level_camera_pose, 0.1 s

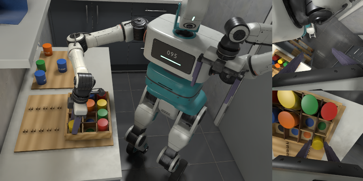R -196 838 642, -22 97 -6, 27 0 -96, 57. L 336 578 642, 0 100 0, 80 0 -59, 128. Base. Camera 911, 6 68 73, 100 -9 0
R451710410478597494527500404057 L584645410500600500580500441128 B500500500

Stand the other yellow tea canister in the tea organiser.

R451710410479597494527500404057
